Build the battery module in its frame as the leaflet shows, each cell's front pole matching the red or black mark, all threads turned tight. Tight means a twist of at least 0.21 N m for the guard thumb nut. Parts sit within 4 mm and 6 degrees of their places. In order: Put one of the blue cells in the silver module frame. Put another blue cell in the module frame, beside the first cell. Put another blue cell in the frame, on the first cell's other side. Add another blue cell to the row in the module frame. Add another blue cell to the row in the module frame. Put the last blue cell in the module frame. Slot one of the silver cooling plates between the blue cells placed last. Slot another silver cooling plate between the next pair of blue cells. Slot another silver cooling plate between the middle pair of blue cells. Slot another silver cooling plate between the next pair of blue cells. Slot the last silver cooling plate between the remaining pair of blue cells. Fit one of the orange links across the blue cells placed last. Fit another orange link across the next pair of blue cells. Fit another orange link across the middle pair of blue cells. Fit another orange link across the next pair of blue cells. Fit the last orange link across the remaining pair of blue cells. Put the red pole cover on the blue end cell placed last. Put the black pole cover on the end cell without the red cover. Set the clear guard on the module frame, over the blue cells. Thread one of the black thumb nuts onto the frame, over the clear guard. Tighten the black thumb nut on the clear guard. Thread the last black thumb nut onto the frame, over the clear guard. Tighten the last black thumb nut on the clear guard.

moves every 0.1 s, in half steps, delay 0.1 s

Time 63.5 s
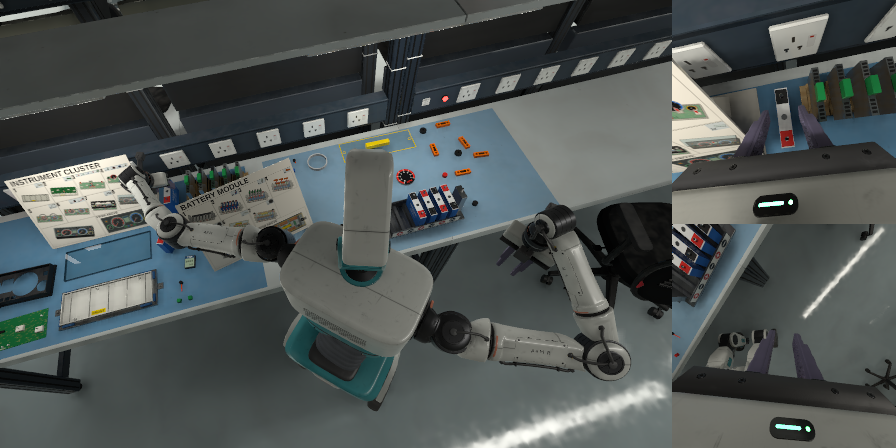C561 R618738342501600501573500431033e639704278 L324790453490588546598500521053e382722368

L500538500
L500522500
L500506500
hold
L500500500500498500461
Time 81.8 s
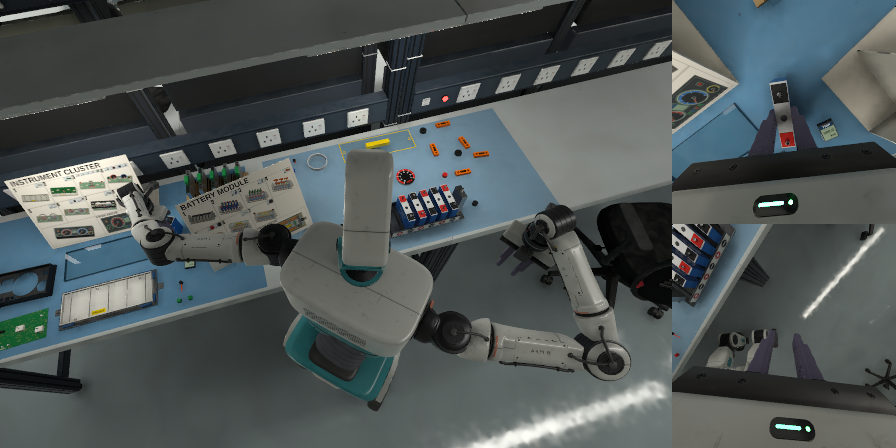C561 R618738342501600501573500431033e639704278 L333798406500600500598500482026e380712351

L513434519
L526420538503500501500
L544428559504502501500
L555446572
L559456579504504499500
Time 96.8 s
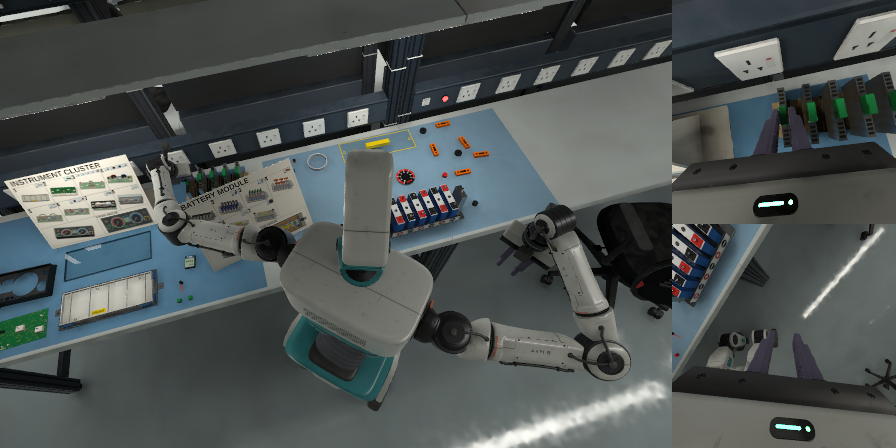C561 R618738342501600501573500431033e639704278 L341792466491588546598500520014e383721370

hold
hold
L500482500
L500458500
L502430499
L502408499e497492497
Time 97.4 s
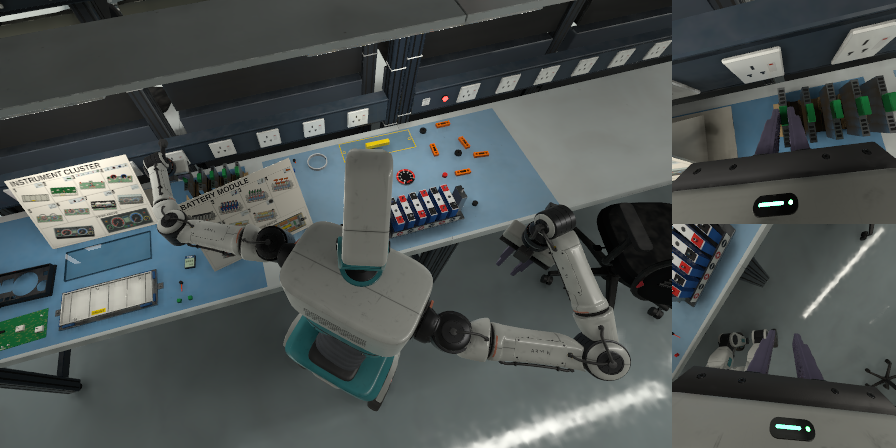C561 R618738342501600501573500431033e639704278 L341786466491588546598500520014e383721370

L500396500
L501392502
L501392502
L501394502
L501394504
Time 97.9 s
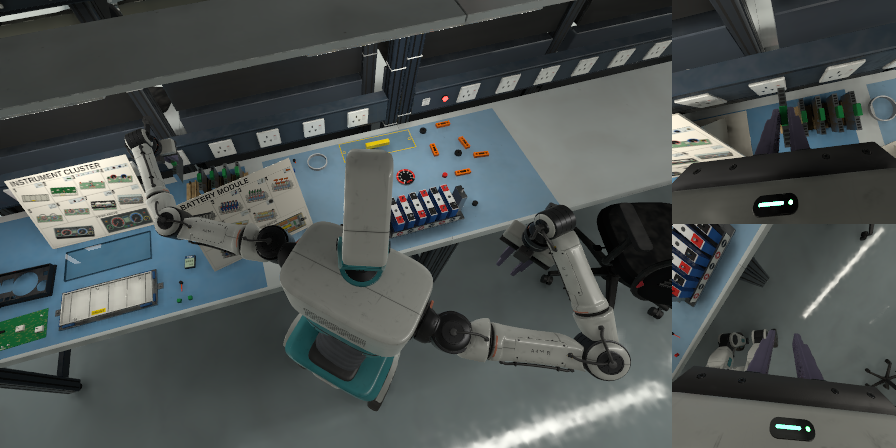C561 R618738342501600501573500431033e639704278 L341758466491588546598500520014e383716371

L501392504
L508392504500502500500
L521400505500508500500
L553428511500520500500
L585454519501534502500
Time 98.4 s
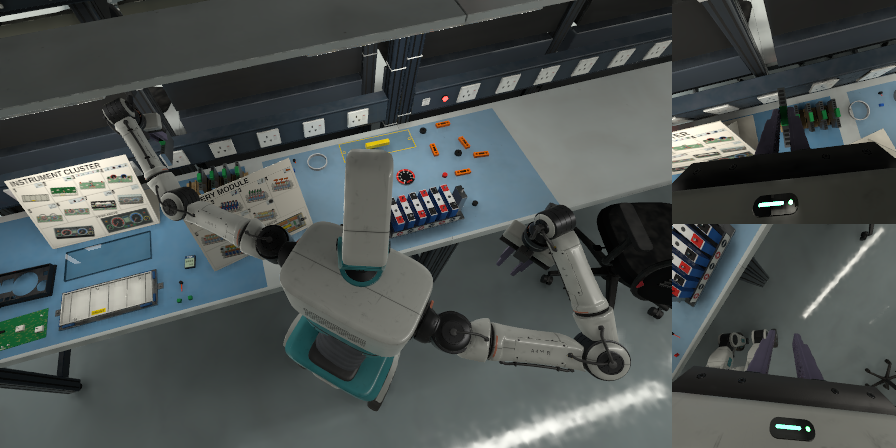C561 R618738342501600501573500431033e639704278 L345730467494589546599499515014e387710383

L602476520501542502500
L610490517500544500500
L613498516499546498500
L615498513499546498500
L616498511499546498500
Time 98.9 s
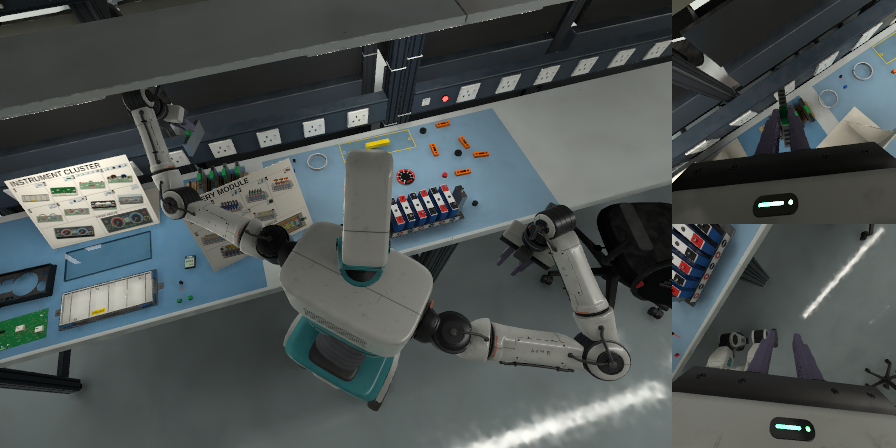C561 R618738342501600501573500431033e639704278 L373726472510589545597501477014e387709384

L615498509501546497500
L616498506501546497500
L615498502499546498500
L614498501500546500500
L614498499500546500500
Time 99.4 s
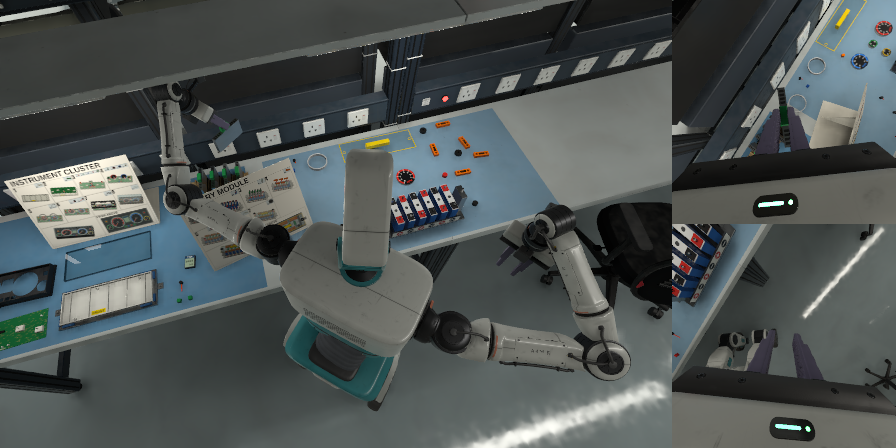C561 R618738342501600501573500431033e639704278 L404725473528589537579500439014e389709386

L612498493499546498500
L611496491499546498500
L610496487500544500500
L609498485500544500500e525492529
L609498484501544497500e526488531
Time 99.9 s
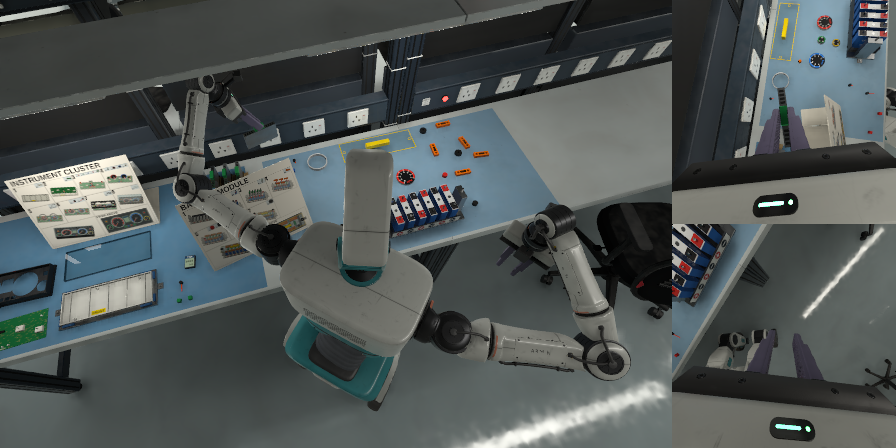C561 R618738342501600501573500431033e639704278 L434725471541589521546500411014e394708395

L608496482501544497500e529490534
L607496478500542500500e534492537
L606498476500542500500
L605498474500544500500
L602498471500544500500
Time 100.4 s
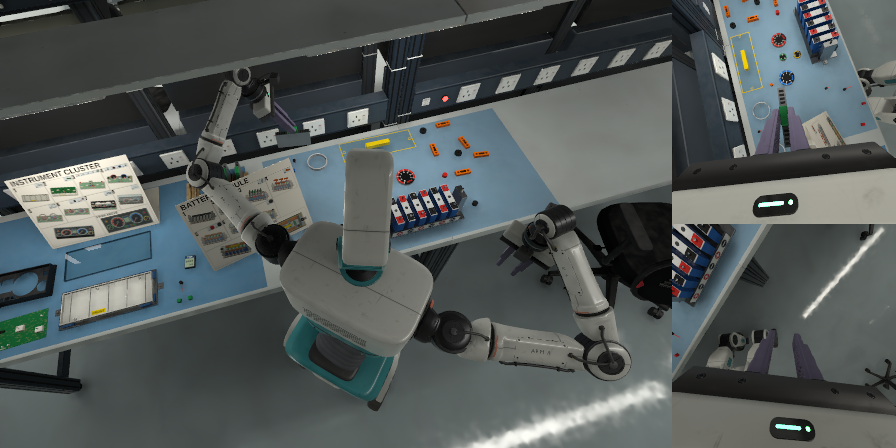C561 R618738342501600501573500431033e639704278 L463725465546589503507500400014e403705405

L601498469499542498500
L601496467499540498500e556488540
L600498465500540500500e559486537
L601496463500540500500
L599498462499540498500
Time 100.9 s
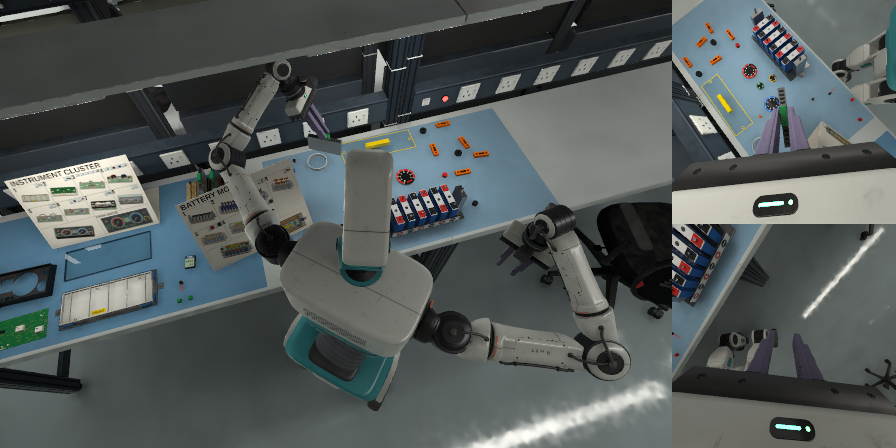C561 R618738342501600501573500431033e639704278 L491724456543589484467499405014e418703416

L598498460499540498500
L595498456502540499500
L594498455502540499500e582486522
L594498455500538500500e584484515
L594498453499538498500e591486513
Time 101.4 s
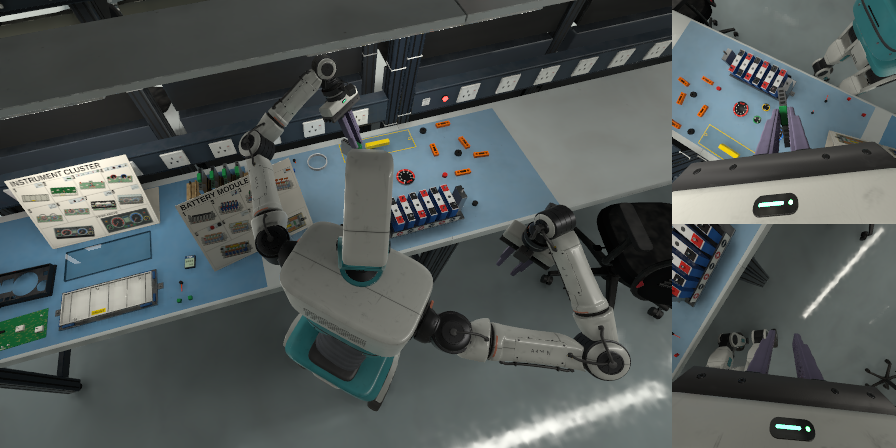C561 R618738342501600501573500431033e639704278 L518724445535589469434499425014e439700425

L593498451499538498500e591480505
L590498450502538499500e592472498
L590496450502536499500e596476490
L590500450502536499500e604484483
L589508450500536500500e607490473
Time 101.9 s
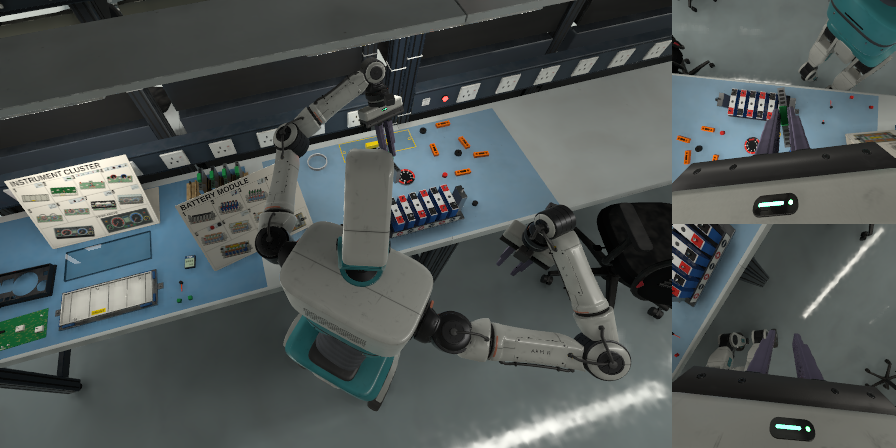C561 R618738342501600501573500431033e639704278 L543723431521588459412499453014e466694425

L582522455500534500500e601496467
L555554468499522498500
L526584485501510497500
L508602497
L501606502500500500500
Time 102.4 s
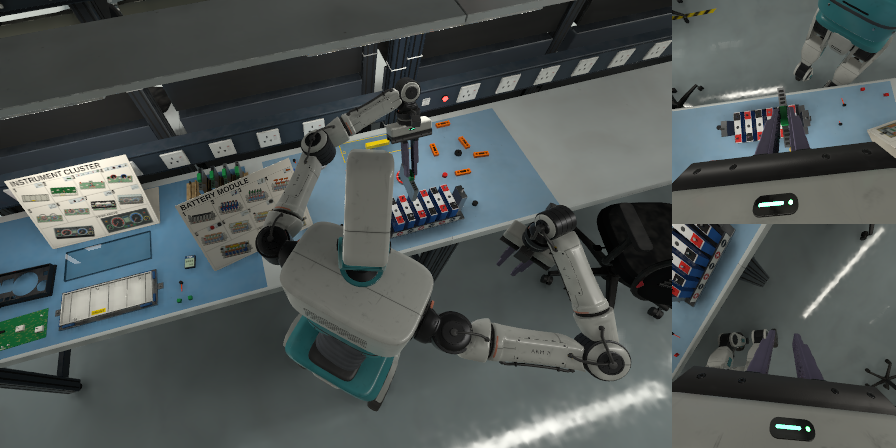C561 R618738342501600501573500431033e639704278 L558738422512589455404500474014e485698421

L500604500e482554510
L500596500e486546507
L500576500e489534504
L500552500
L500526500
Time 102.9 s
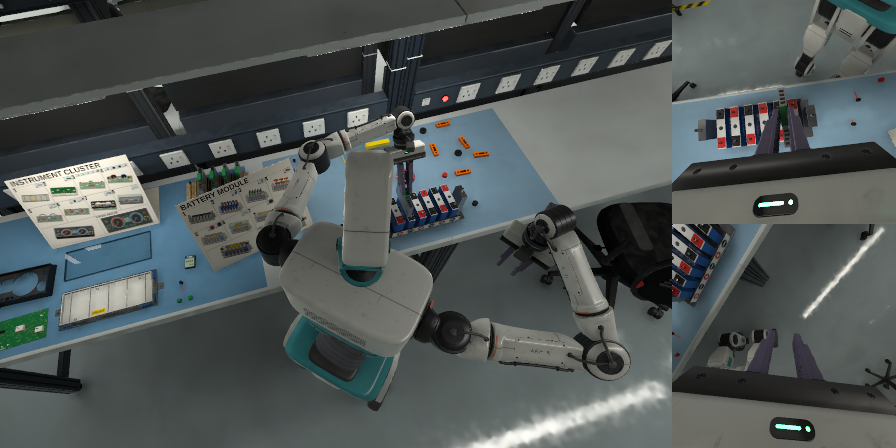C561 R618738342501600501573500431033e639704278 L558763422512588455404500473014e481712424

hold
hold
hold
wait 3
L498514501
L498528501500502500500
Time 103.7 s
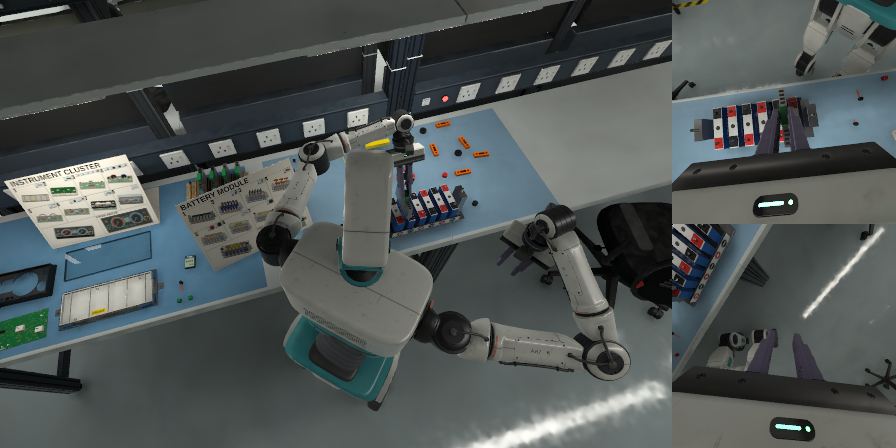C561 R618738342501600501573500431033e639704278 L558765422512589455404500473014e481713424

L498532501
L500530500
L500542500
L500556500
L500564500
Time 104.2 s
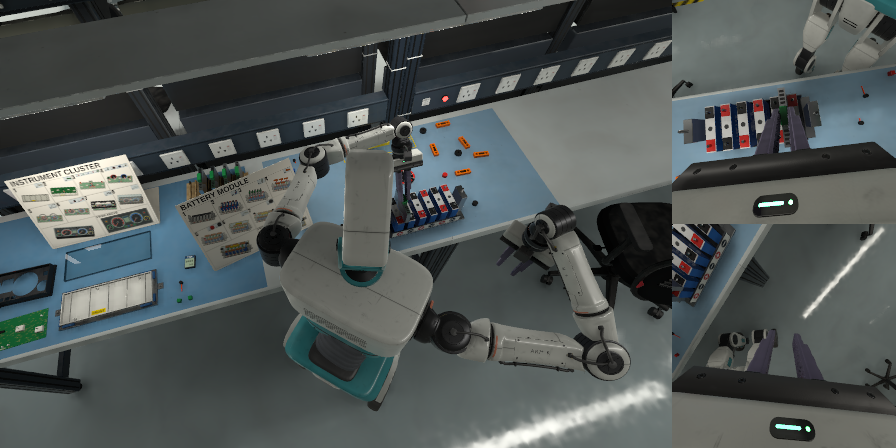C561 R618738342501600501573500431033e639704278 L558774422512589455403500474014e481718424

L500562500
L501548502
L500532500e501508497
L500516500
hold
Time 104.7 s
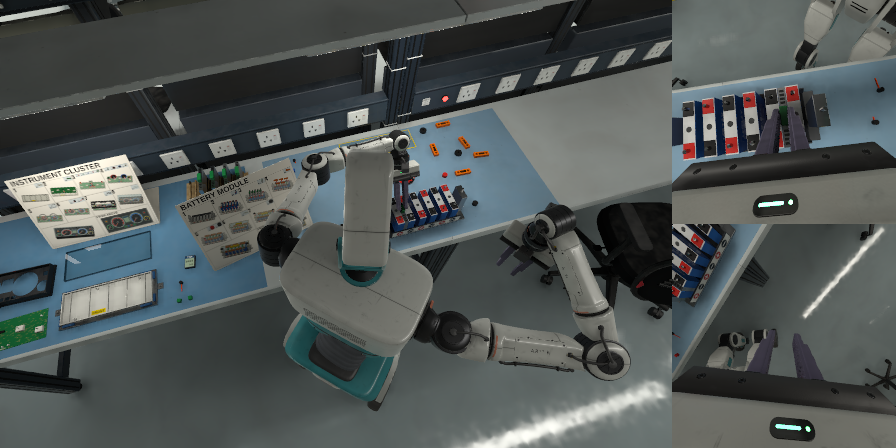C561 R618738342501600501573500431033e639704278 L558788422512589455403500474014e481725423

hold
hold
L500500500500500500500
hold
hold
hold
L500500500500500500510
L500500500500500500508
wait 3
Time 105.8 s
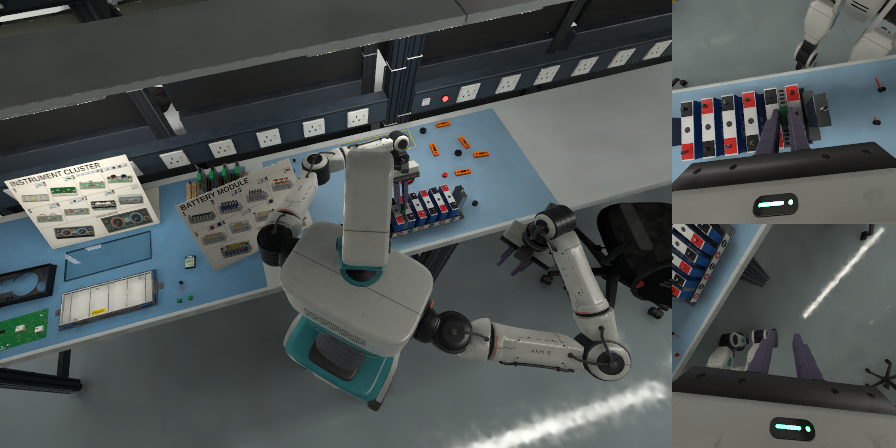C561 R618738342501600501573500431033e639704278 L558788422512588455403500474018e482725423

hold
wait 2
L500482500
L500460500
L500432500
L500410500
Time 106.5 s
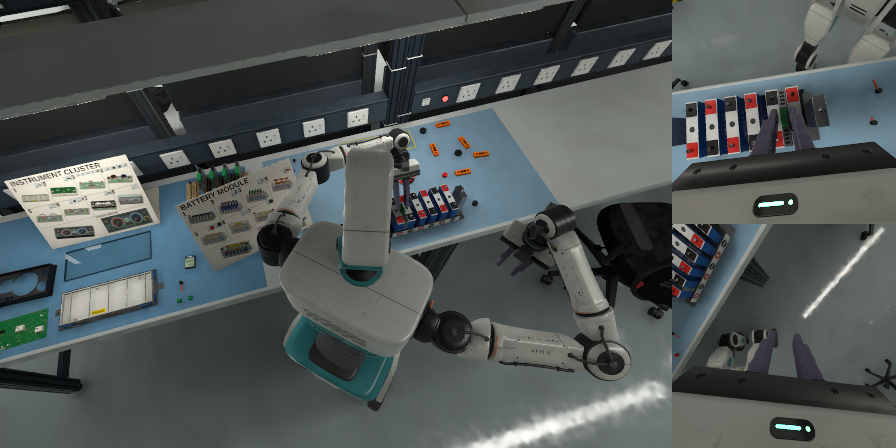C561 R618738342501600501573500431033e639704278 L558784422512588455403500474022e481723423

L500398500e501448504
L498396501e505442502
L492396501500496500500
L484400501500492500500
L456420509501480502500
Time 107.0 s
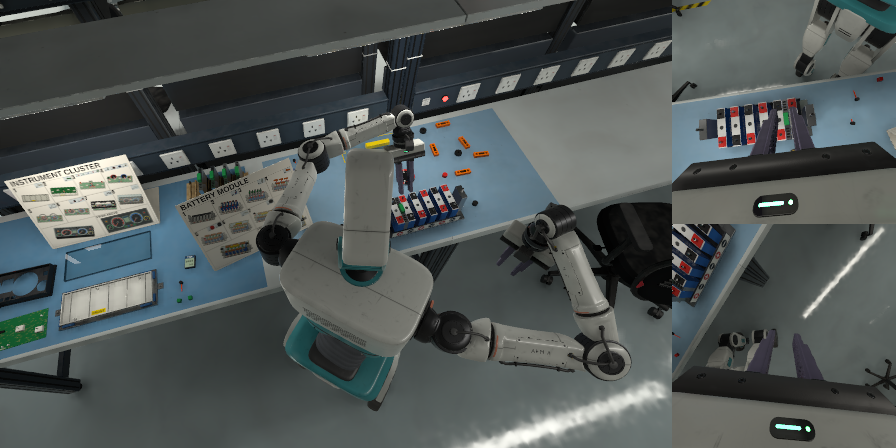C561 R618738342501600501573500431033e639704278 L557757423513589455404500473022e480710424

L428444519501468502500
L409466523501460502500e376492515
L402480523503456501503e371492507
L402486523501456502500
L402488523501456502500
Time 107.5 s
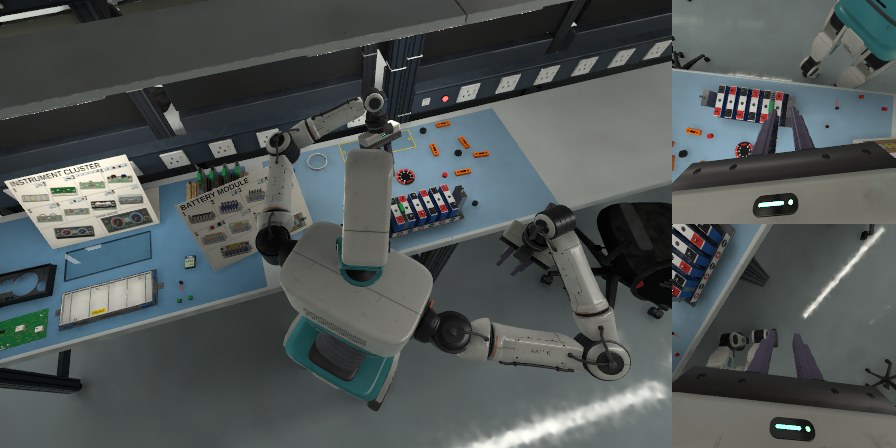C561 R618738342500600501573500431033e639704278 L538743427524590463416500445022e454705427

L401490526501456502500
L399492526501456504500
L398492525499456504500e399496459
L398492525499456504500
L397494527499456504500
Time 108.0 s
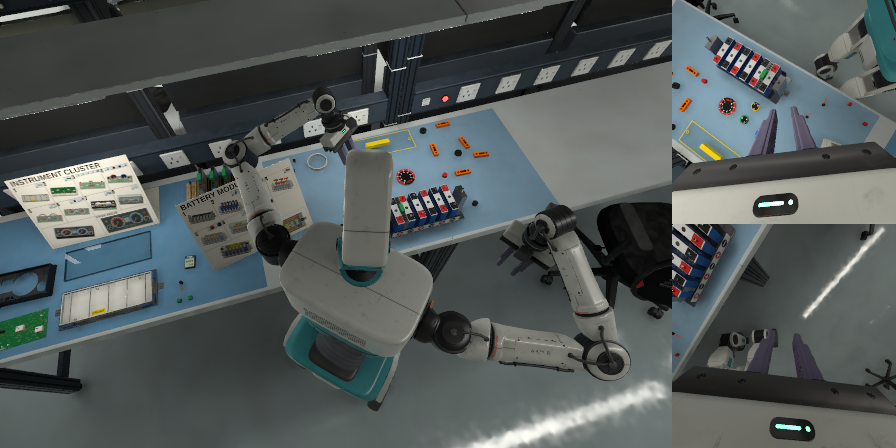C561 R618738342500600501573500431033e639704278 L511740434536591478447500415025e423706420

L397496527501456504500
L397496525501456504503
L397496525499456504500
L397498525499454504500
L397500527499454504500
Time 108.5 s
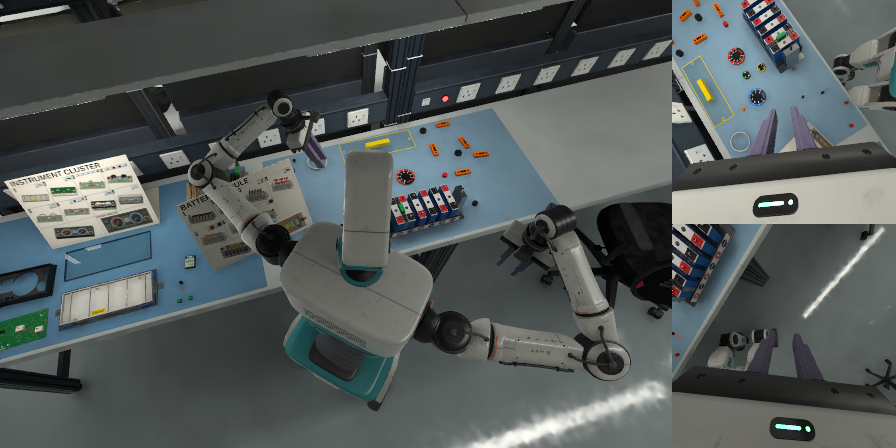C561 R618738342500600501573500431033e639704278 L483739441539592495487500401028e401708404

L395502526499456504500
L395502526499456504500
L395504526498456505500
L395504526498456505503
L394506524499454504500
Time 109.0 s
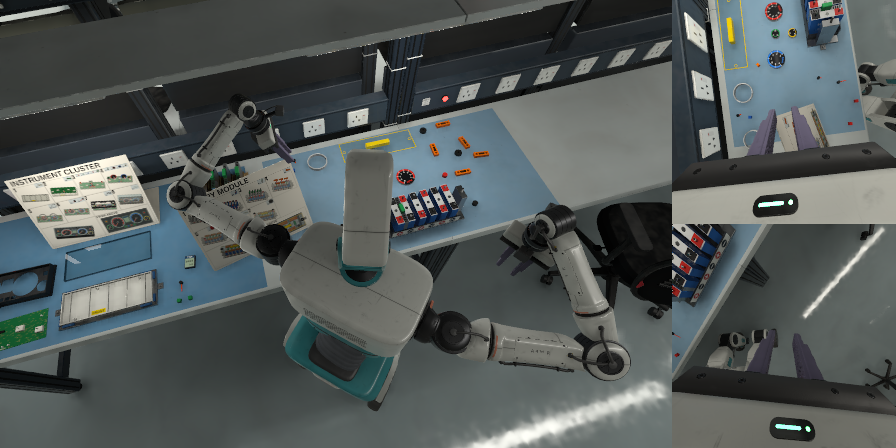C561 R618738342500600501573500431033e639704278 L454739448535593510529500404028e389710388

L394506524499454504500
L394506524499456503500
Re501500502 L394508524497456503500e489508474
L391510523498454505500
L393512522498454505500
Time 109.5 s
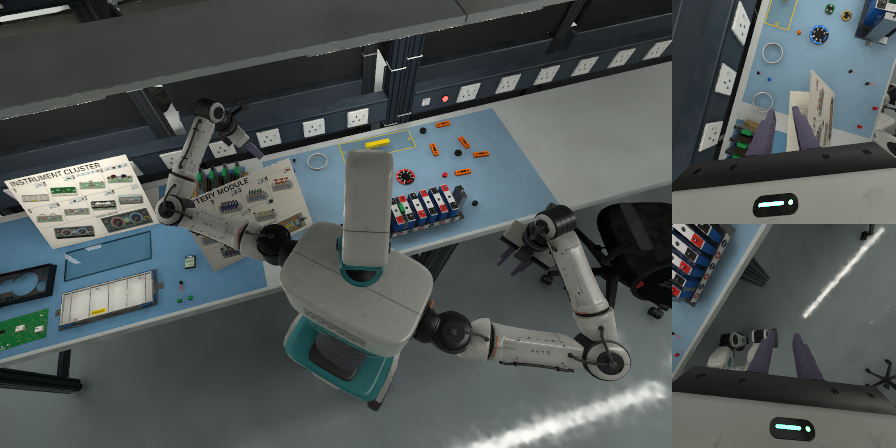C561 R618738342500600501573500431033e639704278 L425741455526594522566499425031e384711377

L393514522497454503500
L394512524499456503503
L393514522499456503500
L393514522497454503500
L393516522497454503500
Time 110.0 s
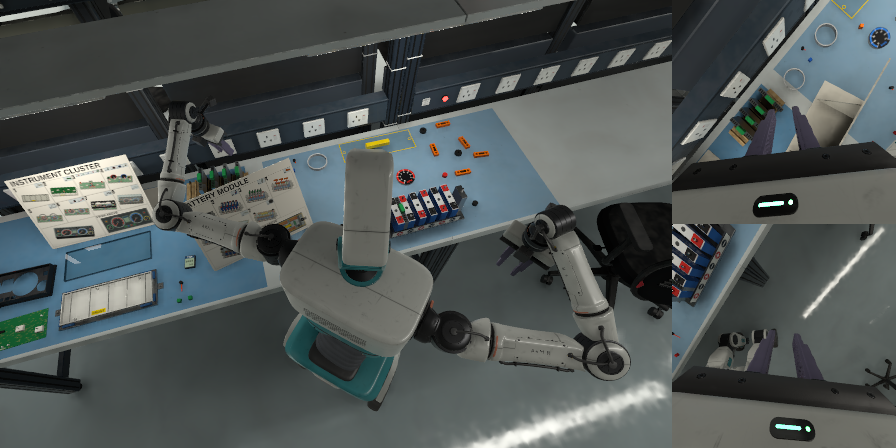C561 R618738342501600501573500431033e639704278 L395744461513595527592499460031e383711374

L396516523497456503500e507500519
L395518521498456501500e510502528
L397522521498456501500
L403534519497458503500
L415550519497464503500
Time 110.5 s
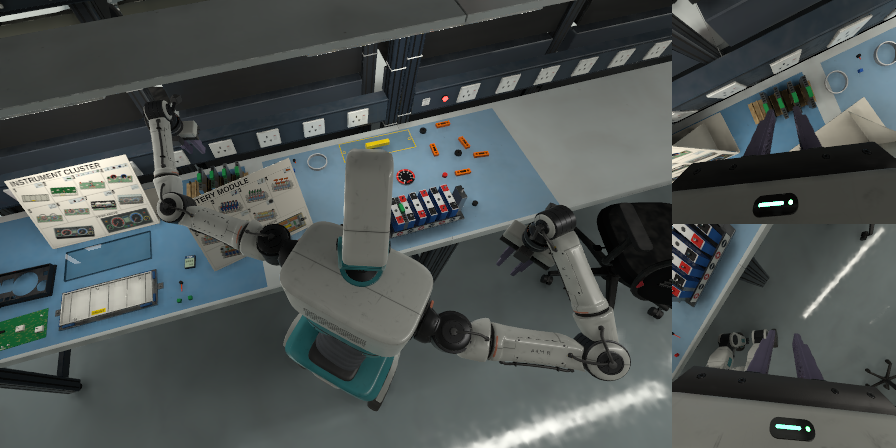C561 R618738342501600501573500431033e639704278 L366749466501596527600498501034e386710380

L447574512499478503500
L477594508501490502500
L495600504
L501596502
L503578501
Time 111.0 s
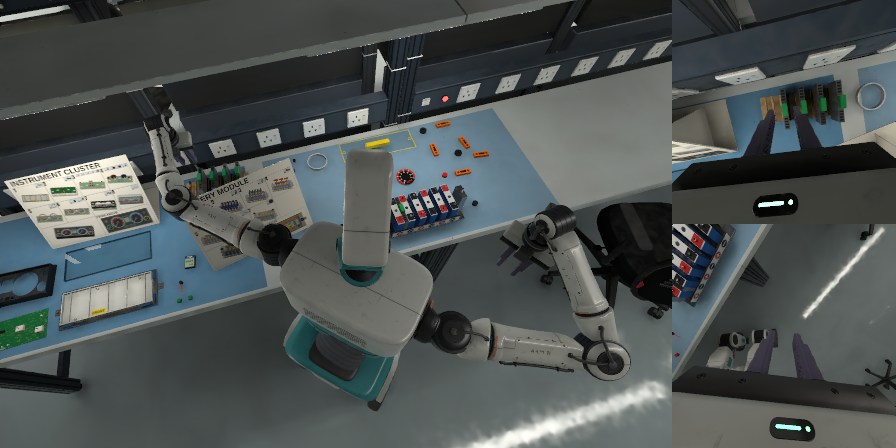C561 R618738342501600501573500431033e639704278 L354770468495597525598500520034e387710383

L502552499
L502526499
hold
hold
hold
